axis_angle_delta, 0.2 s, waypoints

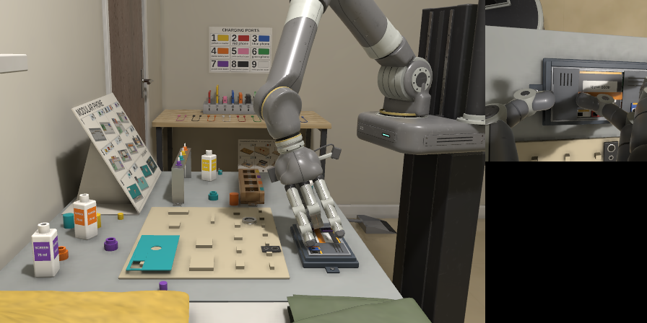R 455 284 31, -29 18 -94, 28 96 10, 28, tips 0 -27 158, 30 114 166, 0 24 160, -30 116 163. Camera 914 1213 407, -29 -93 -23, -96 29 2

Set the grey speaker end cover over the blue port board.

position: 0.0 0.0 0.0; gripper: 2.7; index: 0.0 0.2 -0.1; ring: 0.0 0.1 0.0
